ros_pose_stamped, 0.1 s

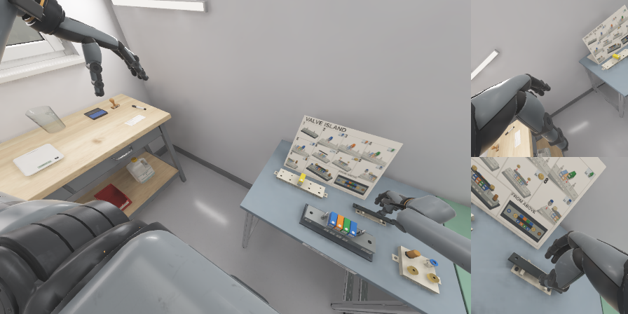R 695 -345 72, 0 0 -100, 100 -2 0, 35, tips 17 21 124, 26 73 125, 6 72 125, -13 40 66. L 330 509 553, 0 0 -100, -100 0 0, 96, tips 17 13 122, 29 -106 123, 6 -107 125, -18 -107 121. Base. Camera 119 41 720, 58 35 -73, 51 -86 0
right_pose: {position: {x: 0.6945, y: -0.3446, z: 0.0724}, orientation: {x: -0.716, y: -0.698, z: -0.001, w: 0.002}}
right_gripper: {position: 0.0345}
right_thumb: {thumb_x: 0.0170, thumb_y: 0.0215, thumb_z: 0.1236}
right_index: {index_x: 0.0259, index_y: 0.0726, index_z: 0.1248}
right_middle: {middle_x: 0.0056, middle_y: 0.0724, middle_z: 0.1247}
right_ring: {ring_x: -0.0131, ring_y: 0.0400, ring_z: 0.0665}
left_pose: {position: {x: 0.3300, y: 0.5088, z: 0.5528}, orientation: {x: -0.707, y: 0.707, z: 0.000, w: 0.000}}
left_gripper: {position: 0.0960}
left_thumb: {thumb_x: 0.0169, thumb_y: 0.0127, thumb_z: 0.1219}
left_index: {index_x: 0.0291, index_y: -0.1060, index_z: 0.1235}
left_middle: {middle_x: 0.0056, middle_y: -0.1069, middle_z: 0.1246}
left_ring: {ring_x: -0.0180, ring_y: -0.1070, ring_z: 0.1210}
base: {forward: 0.0000, left: 0.0000, turn_left: 0.000}

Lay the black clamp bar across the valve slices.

right_pose: {position: {x: 0.6942, y: -0.3438, z: 0.0603}, orientation: {x: -0.716, y: -0.698, z: -0.001, w: 0.000}}
right_gripper: {position: 0.0348}
right_thumb: {thumb_x: 0.0171, thumb_y: 0.0213, thumb_z: 0.1237}
right_index: {index_x: 0.0258, index_y: 0.0727, index_z: 0.1251}
right_middle: {middle_x: 0.0056, middle_y: 0.0722, middle_z: 0.1248}
right_ring: {ring_x: -0.0131, ring_y: 0.0402, ring_z: 0.0674}
left_pose: {position: {x: 0.3295, y: 0.5090, z: 0.5527}, orientation: {x: -0.707, y: 0.707, z: 0.000, w: 0.000}}
